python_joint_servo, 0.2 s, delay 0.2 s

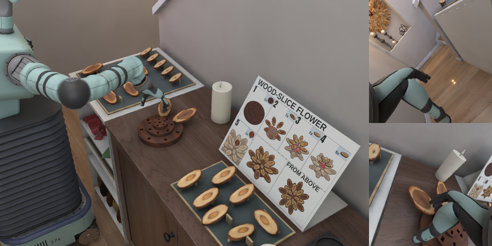R joints 52 103 -45 121 -128 73 -116, 479 -393 886, -5 24 -97, 79 -58 -18, 73, tips 12 -3 105, 17 82 105, 3 83 106. L joints -52 31 53 134 100 -68 -4, 179 490 808, 0 0 -100, -100 0 0, 81, tips 13 10 103, 18 -89 104, 3 -90 105. Torso joints 163. Base. Camera -78 -1558 1816, 40 67 -62, 85 -52 -1
right.servo_j([0.899, 1.799, -0.787, 2.106, -2.240, 1.278, -2.017])
right.gripper.move(0.073)
right.move_thumb(0.012, -0.003, 0.105)
right.move_index(0.017, 0.082, 0.105)
right.move_middle(0.003, 0.083, 0.106)
left.servo_j([-0.912, 0.542, 0.933, 2.338, 1.754, -1.193, -0.072])
left.gripper.move(0.081)
left.move_thumb(0.013, 0.010, 0.103)
left.move_index(0.018, -0.089, 0.104)
left.move_middle(0.003, -0.090, 0.105)
torso.move(0.163)
base.move(0.000, 0.000, 0.000)

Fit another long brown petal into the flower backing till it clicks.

right.servo_j([1.114, 1.625, -0.842, 2.145, -2.368, 1.462, -2.118])
right.gripper.move(0.080)
right.move_thumb(0.013, -0.007, 0.105)
right.move_index(0.017, 0.085, 0.105)
right.move_middle(0.003, 0.086, 0.106)
left.servo_j([-0.913, 0.544, 0.935, 2.340, 1.756, -1.193, -0.070])
base.move(0.000, 0.000, -0.001)
